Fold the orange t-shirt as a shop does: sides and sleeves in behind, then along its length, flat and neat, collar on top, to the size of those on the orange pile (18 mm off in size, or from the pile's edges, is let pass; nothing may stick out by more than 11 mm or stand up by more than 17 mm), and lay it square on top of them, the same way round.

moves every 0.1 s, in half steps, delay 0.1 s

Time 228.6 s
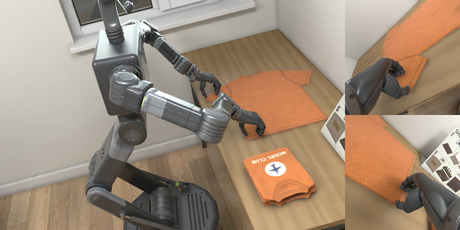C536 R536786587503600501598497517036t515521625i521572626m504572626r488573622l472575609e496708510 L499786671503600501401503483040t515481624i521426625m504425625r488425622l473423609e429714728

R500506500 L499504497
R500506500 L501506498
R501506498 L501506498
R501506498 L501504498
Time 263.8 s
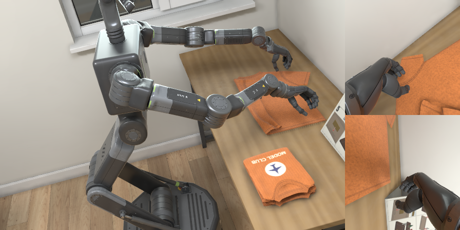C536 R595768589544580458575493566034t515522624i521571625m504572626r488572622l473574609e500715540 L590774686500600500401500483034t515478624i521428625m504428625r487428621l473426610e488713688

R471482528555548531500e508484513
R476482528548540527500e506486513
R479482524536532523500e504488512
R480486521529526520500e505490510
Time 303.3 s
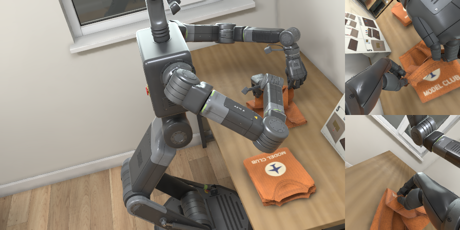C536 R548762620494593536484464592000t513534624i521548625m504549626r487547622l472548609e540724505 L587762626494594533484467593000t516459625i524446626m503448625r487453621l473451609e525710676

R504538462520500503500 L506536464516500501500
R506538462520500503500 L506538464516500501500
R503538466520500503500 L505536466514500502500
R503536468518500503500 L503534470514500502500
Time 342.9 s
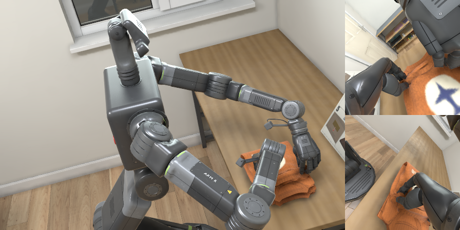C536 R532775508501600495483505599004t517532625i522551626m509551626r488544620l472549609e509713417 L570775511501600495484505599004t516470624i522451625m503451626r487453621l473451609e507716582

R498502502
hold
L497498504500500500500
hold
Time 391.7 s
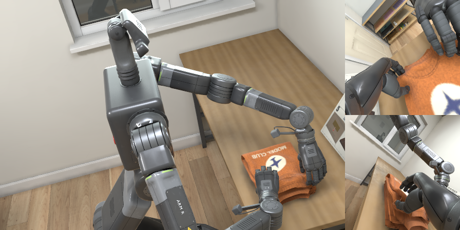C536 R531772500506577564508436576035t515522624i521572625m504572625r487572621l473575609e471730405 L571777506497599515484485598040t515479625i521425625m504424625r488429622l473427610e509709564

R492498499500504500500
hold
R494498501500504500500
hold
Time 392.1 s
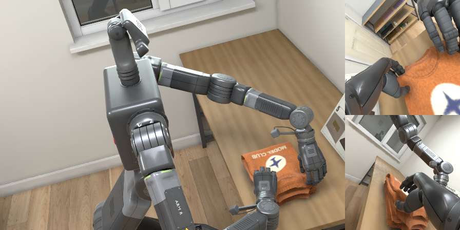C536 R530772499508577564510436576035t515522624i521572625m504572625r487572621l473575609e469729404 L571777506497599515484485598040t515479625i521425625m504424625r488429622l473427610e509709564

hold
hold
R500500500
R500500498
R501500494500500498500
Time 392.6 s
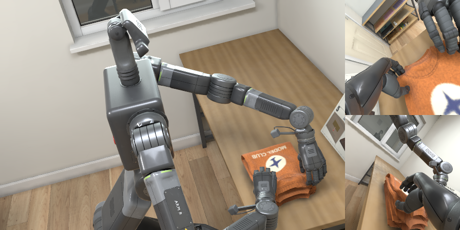C536 R529772499508577564511436576035t515522624i521572625m504572625r487572621l473575609e469729404 L571777506497599515484485598040t515479625i521425625m504424625r488429622l473427610e509709564

R499500492e501494494
R500500490
R500500490
R500498488
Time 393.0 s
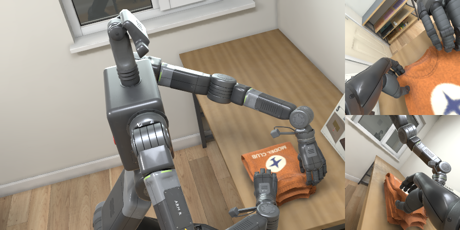C536 R530773497509576564510435576035t515522624i521572625m504572625r487572621l473575609e469728403 L571777506497599515484485598040t515479625i521425625m504424625r488429622l473427610e509709564

R500498488
R500498488498502500500
R500498488
R500496488500504500500
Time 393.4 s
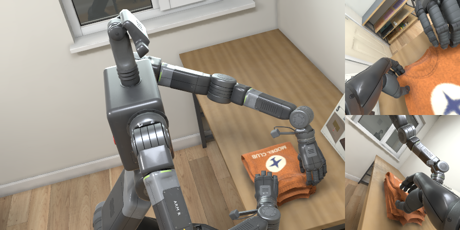C536 R530773494509577563511436576035t515522624i521572625m504572625r487572621l473575609e468727402 L571777506497599515484485598040t515479625i521425625m504424625r488429622l473427610e509709564

R502494488
R500492490500504500500
R501490492
R499490494
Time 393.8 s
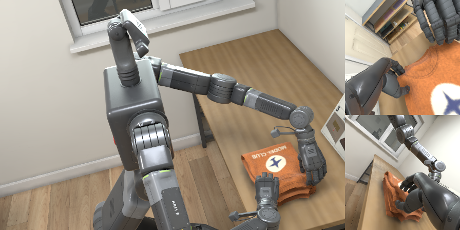C536 R530772492511577563512436576035t515522624i521572625m504572625r487572621l473575609e466726401 L571777506497599515484485598040t515479625i521425625m504424625r488429622l473427610e509709564

R499490494500502500500
R499490496
R500492498500502500500
R500494500
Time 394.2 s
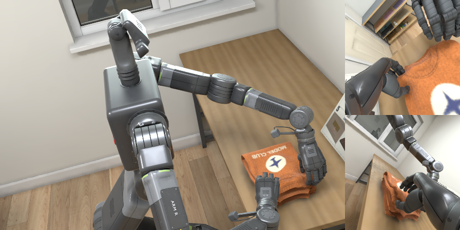C536 R530770490511577563513436575035t515522624i521572625m504572625r487572621l473575609e466725399 L571777506497599515484485598040t515479625i521425625m504424625r488429622l473427610e509709564

hold
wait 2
R499496504
R501492504
R501488506500502500500
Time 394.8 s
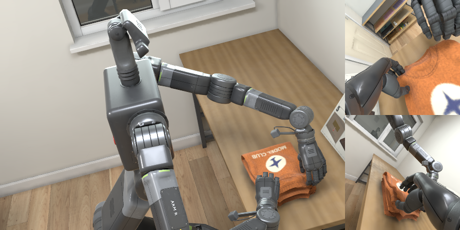C536 R531770490512577563514436575035t515522624i521572625m504572625r487572621l473575609e466724399 L571777506497599515484485598040t515479625i521425625m504424625r488429622l473427610e509709564

R503486509
R503486509500502500500
R504484511500502498500
R504484513500504500500
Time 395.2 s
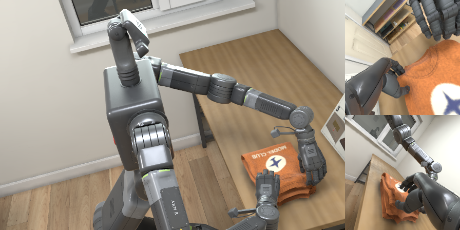C536 R531768491512577563515436575035t515522624i521572625m504572625r487572621l473575609e466724399 L571777506497599515484485598040t515479625i521425625m504424625r488429622l473427610e509709564

R504486513
R504490515500502500500
R503492517500502500500
R505496521500504500500
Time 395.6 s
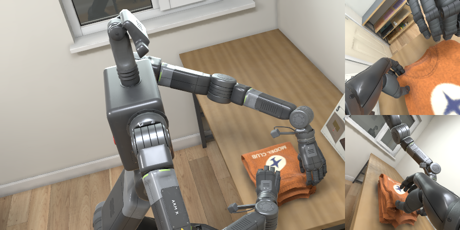C536 R532765493513577563516436575035t515522624i521572625m504572625r487572621l473575609e467723399 L571777506497599515484485598040t515479625i521425625m504424625r488429622l473427610e509709564

R508496526
R507498530500504498500
R507498530500504498500
R504498525500504500500e513502506
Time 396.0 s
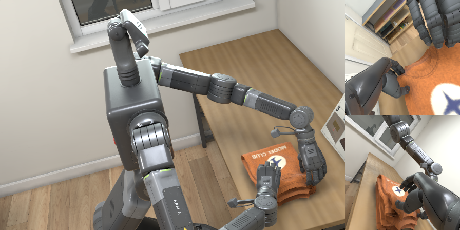C536 R534765498515576563517436574035t515522624i521572625m504572625r487572621l473575609e469725401 L571777506497599515484485598040t515479625i521425625m504424625r488429622l473427610e509709564

R503498521
R502504514
R500510512
R501514508
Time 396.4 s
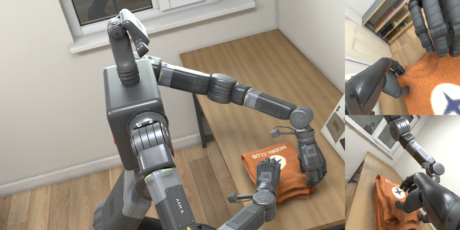C536 R535765502516576562519435574035t515522624i521572625m504572625r487572621l473575609e471726402 L571777506497599515484485598040t515479625i521425625m504424625r488429622l473427610e509709564

R499516504
R498516502
R498512500
R498508500
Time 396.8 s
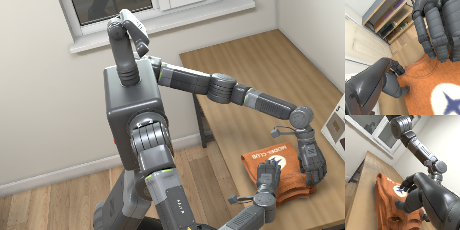C536 R535769503516576563519435574035t515522624i521572625m504572625r487572621l473575609e471729404 L571777506497599515484485598040t515479625i521425625m504424625r488429622l473427610e509709564

R498506500
R496502499
R496500497
R494498497
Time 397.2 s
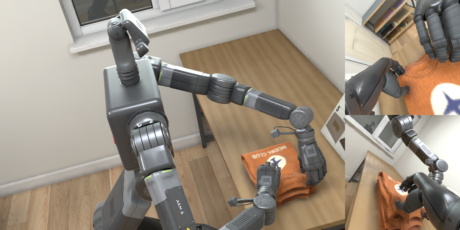C536 R535770502516576563519435574035t515522624i521572625m504572625r487572621l473575609e470730404 L571777506497599515484485598040t515479625i521425625m504424625r488429622l473427610e509709564

R493498495
R493498495
R493498495
R495500495
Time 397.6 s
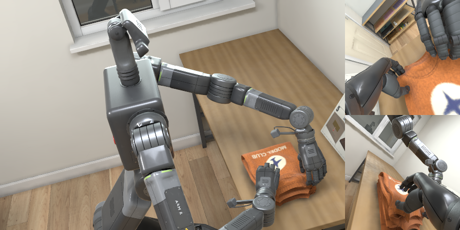C536 R534770501516576562519435574035t515522624i521572625m504572625r487572621l473575609e469729404 L571777506497599515484485598040t515479625i521425625m504424625r488429622l473427610e509709564

R495500495
R495498495
R494498497
hold
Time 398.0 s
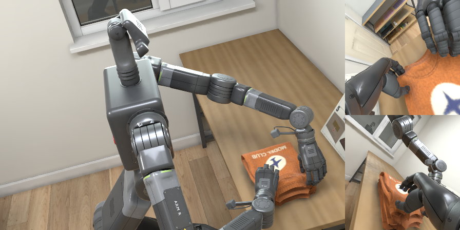C536 R533770500516576562519435574035t515522624i521572625m504572625r487572621l473575609e468729403 L571777506497599515484485598040t515479625i521425625m504424625r488429622l473427610e509709564

hold
hold
R498492502
R498488502
R498484502
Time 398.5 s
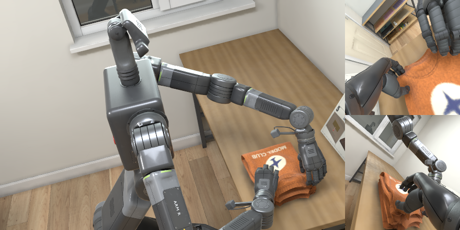C536 R532770500516576563519435574035t515522624i521572625m504572625r487572621l473575609e467728403 L571777506497599515484485598040t515479625i521425625m504424625r488429622l473427610e509709564

R498482502498502500500
R499478504
R499480508
R499480516500504500500
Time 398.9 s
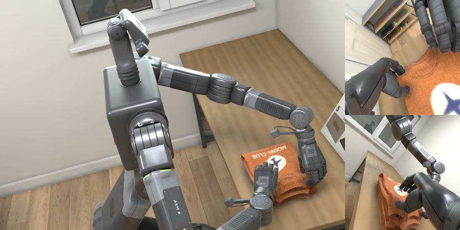C536 R532767500517577562519436574035t515522624i521572625m504572625r487572621l473575609e468726401 L571777506497599515484485598040t515479625i521425625m504424625r488429622l473427610e509709564

R498484522500506500500
R498488524500506500500
R498494524500506500500
R500496524500506500500
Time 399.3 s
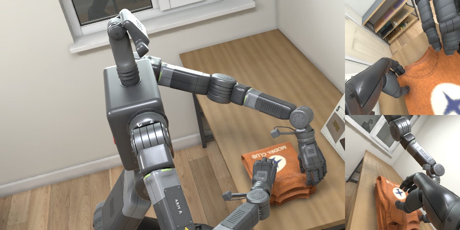C536 R532764503518577561522436574035t515522624i521572625m504572625r487572621l473575609e470725401 L571777506497599515484485598040t515479625i521425625m504424625r488429622l473427610e509709564

R500498522500506500500
R501498520500506500500
R501498518500506500500
R499500516500506500500e510498502
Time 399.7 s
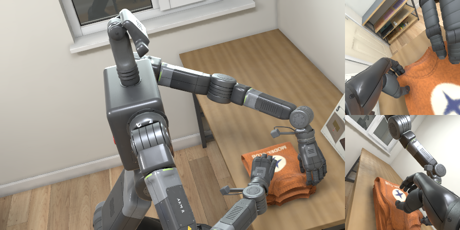C536 R533764507521577560525436573035t515522624i521572625m504572625r487572621l473575609e472725402 L571777506497599515484485598040t515479625i521425625m504424625r488429622l473427610e509709564

R500500512e508498501
R499498508e504500501
Re500502500
hold
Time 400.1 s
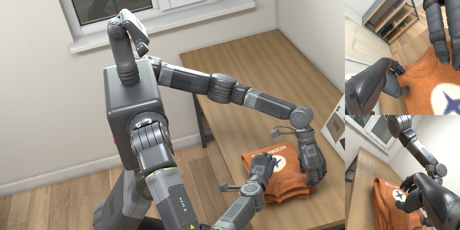C536 R533764509522577560527436572035t515522624i521572625m504572625r487572621l473575609e473725402 L571777506497599515484485598040t515479625i521425625m504424625r488429622l473427610e509709564

hold
hold
R500502502
R500504502
R500508502
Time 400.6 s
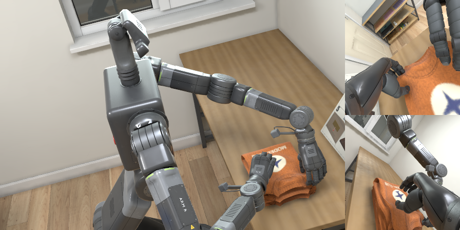C536 R533764509522577560527436572035t515522624i521572625m504572625r487572621l473575609e473726402 L571777506497599515484485598040t515479625i521425625m504424625r488429622l473427610e509709564

R500508502
R501510504
R499512504502500498500
R500514502
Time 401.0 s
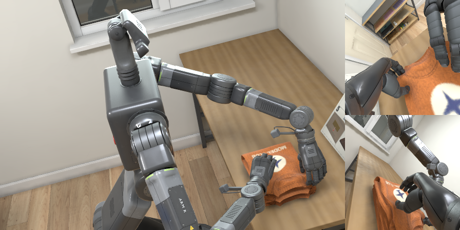C536 R533766510522577560527436572035t515522624i521572625m504572625r487572621l473575609e473727403 L571777506497599515484485598040t515479625i521425625m504424625r488429622l473427610e509709564

R498514502
R500512502
R498512502
R498510502
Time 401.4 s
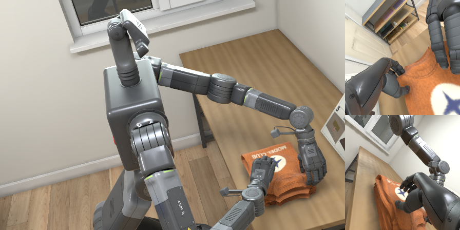C536 R533769510523576561526435571035t515522624i521572625m504572625r487572621l473575609e470731405 L571777506497599515484485598040t515479625i521425625m504424625r488429622l473427610e509709564

R496506501
R496502501
R494500499
R494498499
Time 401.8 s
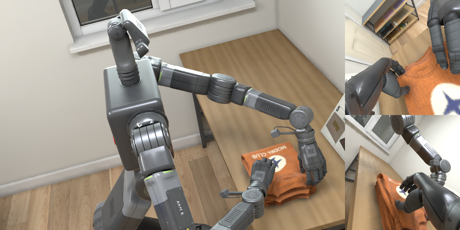C536 R533771510523576561527435571035t515522624i521572625m504572625r487572621l473575609e469732406 L571777506497599515484485598040t515479625i521425625m504424625r488429622l473427610e509709564

R494498499
R494498499
R494498499
R496498501
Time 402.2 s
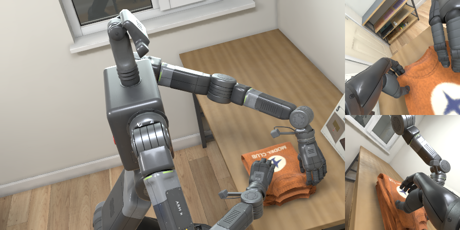C536 R532771509523576561526435571035t515522624i521572625m504572625r487572621l473575609e468732406 L571777506497599515484485598040t515479625i521425625m504424625r488429622l473427610e509709564

Rt500499500
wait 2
L498498502
R498496502
R498492502 L498496500
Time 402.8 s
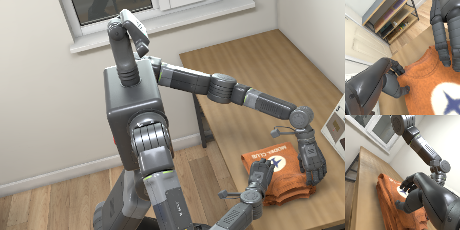C536 R531771509523576561527435571036t515521624i521572625m504572625r487572621l473575609e468732405 L571777506497599515484485598040t515479625i521425625m504424625r488429622l473427610e509709564

R498490502498500502500 L498494500e502490498
R500490500 L498492500e504488499
R498488500 L500492500
R496486501e508486491 L498490498
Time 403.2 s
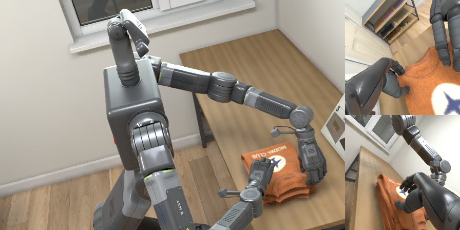C536 R531770509522577560527436572036t515521624i521572625m504572625r487572621l473575609e469730404 L571776505497599515484485598040t515479625i521425625m504424625r488429622l473427610e510707565

R496482499 L498486498
R495480493500502500500 L499482496
R488478488 L499480496m500501500
R483476479500504500500 L499478496t500506500i500496500m500497500r500491500l500491500
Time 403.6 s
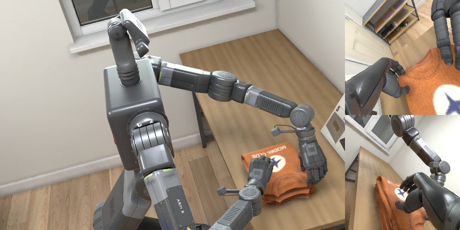C536 R531767508522577560528436572036t515521624i521572625m504572625r487572621l473575609e470727402 L571774504497599515484485598040t515479625i521425625m504424625r488429622l473427610e510706565

R482476473 L498476500t500511500i500492500m500492500r500488500l500489500
R480480470500506500500 L500474502m500493500r500489500
R480484470500506500500 L502472502l500495499
R481488469498506500500 L506470503
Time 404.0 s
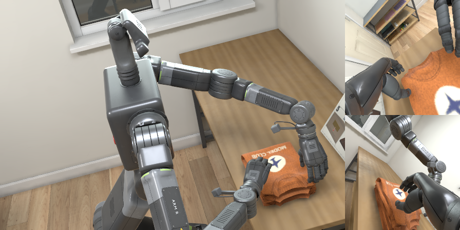C536 R527763502524577559530436571036t515521624i521572625m504572625r487572621l473575609e465722398 L572769504497599515484485598056t515489625i521418625m504417625r488418622l473417610e511705566

R481490469500504500500 L506468503l500498500
R481490467500506500500 L508468503
R481492467500506500500 L508470503
R481494467500506500500 L509470506
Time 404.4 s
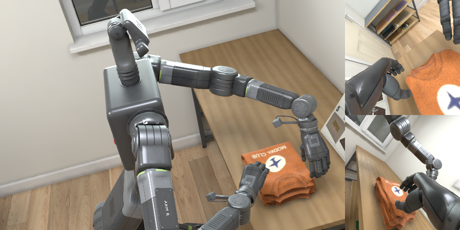C536 R524761495527577558533436570036t515521624i521572625m504572625r487572621l473575609e457719395 L573763504497599515484485598058t515490625i521417625m504417625r488417622l472414609e512702566

R482496471500506500500 L507472505
R484496473500506500500 L507474505
R486496475500506500500e464486496 L508476503
R487498478 L508478503
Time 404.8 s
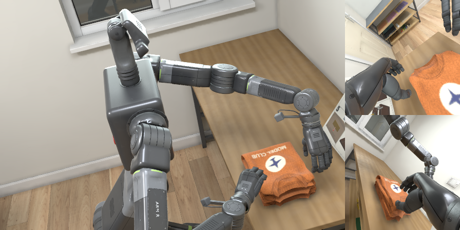C536 R521760488529577557536436568036t515521624i521572625m504572625r487572621l473575609e448716394 L575758505497599515484485598058t515490625i521417625m504417625r488417622l472414609e512699565

R489498482498504500500 L506482503
hold
R496498499 L499494504
R500498502
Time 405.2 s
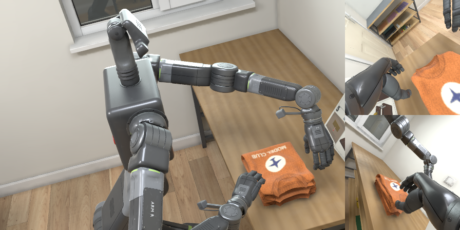C536 R519760485530577556537436568036t515521624i521572625m504572625r487572621l473575609e443714393 L576756505497599515484485598058t515490625i521417625m504417625r488417622l472414609e512697564

L499498504
hold
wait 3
R501498504
hold
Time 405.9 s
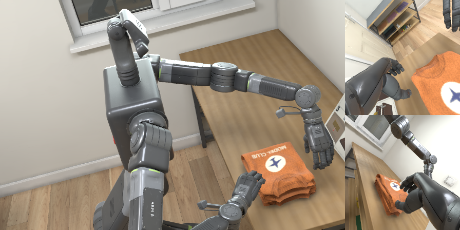C536 R519760485530577556537436568036t515521624i521572625m504572625r487572621l473575609e443714393 L576756505497599515484485598058t515490625i521417625m504417625r488417622l472414609e513697564

R500500502
hold
hold
L495498505498500500500t500505500i500494500m500494500r500494500l501497500
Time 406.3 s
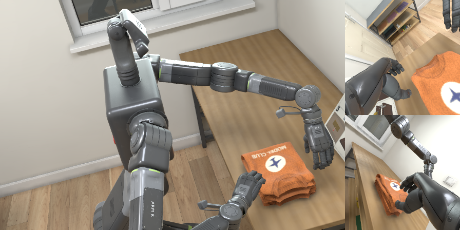C536 R519760485530577556537436568036t515521624i521572625m504572625r487572621l473575609e443714393 L576756505497599515484485598058t515490625i521417625m504417625r488417622l472414609e513697564

L489500508t500511500i500488500m500488500r500488500l500492498e503502531
L484502512496500499500t500515500i500484500m500484500r500485499l500489496e505500545
L478504513496500499500t500516498i500487500m500484500r500485499l500488494e504502551
L473506516494500499500r500489500
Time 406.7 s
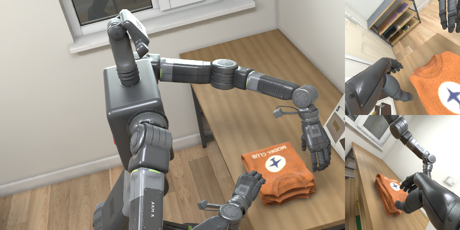C536 R519760485530577556537436568036t515521624i521572625m504572625r487572621l473575609e443714393 L574756506498599513484487598086t515503625i521402625m504403625r488403622l473406607e513697569

L471510518494500499500t500506499i500495499r500494500
L472512520494500499500l499494497
R500498502 L472514520494500499500
L472514520494500499500
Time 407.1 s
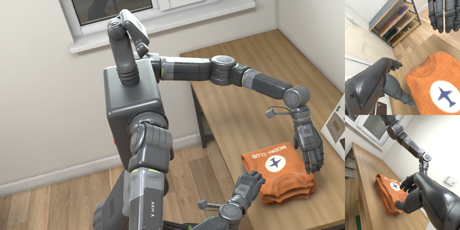C536 R519760485530577556537436568036t515521624i521572625m504572625r487572621l473575609e443714393 L569758509499600510484490598096t515512623i521395624m504395625r488394622l473399604e513700581

L472516520492500499500
L475518518492500499500
L477522519494500501500
L479522519494500501500
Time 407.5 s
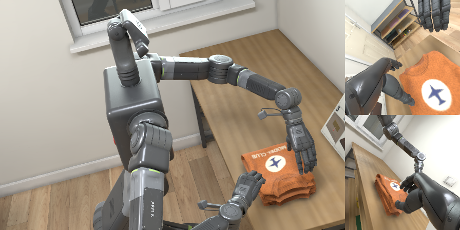C536 R519760485530577556537436568036t515521624i521572625m504572625r487572621l473575609e443714393 L564762513500600505484495599096t515512623i521395624m504395625r488394622l472396602e511704590

L481522517
L483522516496500499500
L488518512496500499500
L488516510496500499500
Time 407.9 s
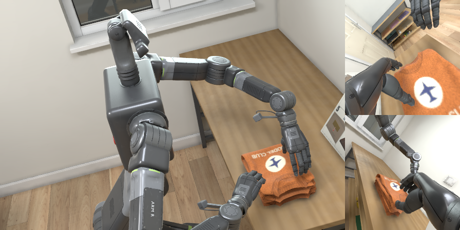C536 R519760485530577556537436568036t515521624i521572625m504572625r487572621l473575609e443714393 L560767515500600502484498599096t515512623i521395624m504395625r488394622l472396602e508708596

L492512509496500499500
L495508507
hold
hold
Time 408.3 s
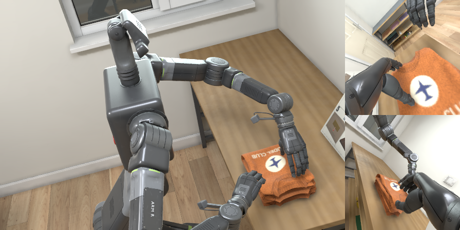C536 R519760485530577556537436568036t515521624i521572625m504572625r487572621l473575609e443714393 L559769517500600500484500599096t515512623i521395624m504395625r488394622l472396602e507710598

hold
hold
hold
L502498502
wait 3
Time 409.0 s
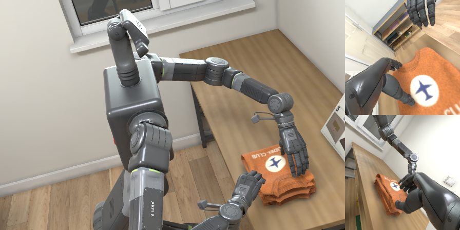C536 R519760485530577556537436568036t515521624i521572625m504572625r487572621l473575609e443714393 L559769517500600500484500599096t515512623i521395624m504395625r488394622l472396602e507710598

hold
L498504502
L498508500
L498512500
L500510500
L500510502
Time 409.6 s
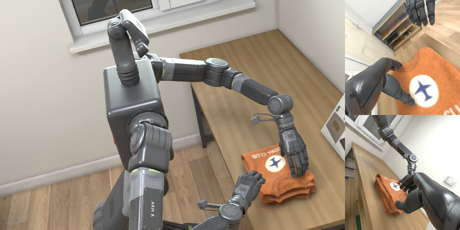C536 R519760485530577556537436568036t515521624i521572625m504572625r487572621l473575609e443714393 L559771516500600500484500599096t515512623i521395624m504395625r488394622l472396602e506711597

L500508502
L500508502
L500508502
L500508502
